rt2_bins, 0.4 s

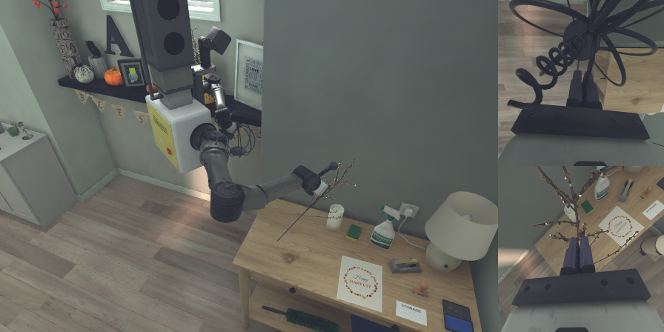R 335 -593 541, 72 1 -69, -6 -100 -7, 4. L 331 102 437, 33 14 -93, 38 -93 0, 4. Base. Camera -447 -1165 1380, 46 64 -62, 81 -58 0

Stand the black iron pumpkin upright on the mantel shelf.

0 115 166 194 128 90 161 255 168 158 187 127 128 136 255 128 128 128
